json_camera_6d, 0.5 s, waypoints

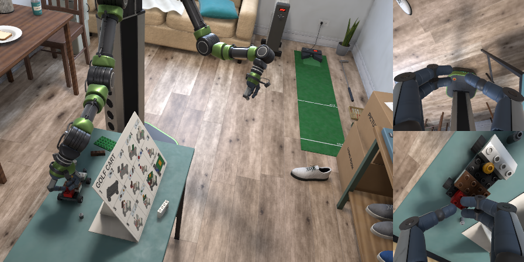R -499 224 1322, -10 76 64, 76 -36 54, 6, tips 0 -12 128, 12 12 130, -12 11 130. L 270 -166 1762, -10 76 64, -57 48 -66, 20, tips 0 19 129, 12 -18 131, -12 -18 131. Base. Camera 1142, 10 -76 -64
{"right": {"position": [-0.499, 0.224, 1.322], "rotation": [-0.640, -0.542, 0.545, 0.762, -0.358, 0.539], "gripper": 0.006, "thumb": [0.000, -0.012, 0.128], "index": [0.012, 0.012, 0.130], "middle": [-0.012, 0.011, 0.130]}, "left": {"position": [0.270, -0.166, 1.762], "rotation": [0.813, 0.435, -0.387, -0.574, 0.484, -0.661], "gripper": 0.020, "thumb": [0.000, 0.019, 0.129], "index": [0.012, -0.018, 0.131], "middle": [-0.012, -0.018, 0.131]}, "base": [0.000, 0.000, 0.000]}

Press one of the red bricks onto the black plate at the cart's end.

{"right": {"position": [-0.499, 0.231, 1.329], "rotation": [-0.641, -0.541, 0.544, 0.762, -0.361, 0.538], "gripper": 0.005, "thumb": [0.000, -0.012, 0.129], "index": [0.012, 0.010, 0.131], "middle": [-0.012, 0.011, 0.131]}, "left": {"position": [0.271, -0.166, 1.762], "rotation": [0.813, 0.434, -0.387, -0.573, 0.483, -0.661], "gripper": 0.021, "thumb": [0.000, 0.019, 0.129], "index": [0.012, -0.018, 0.131], "middle": [-0.012, -0.018, 0.131]}, "base": [0.000, 0.000, 0.000]}
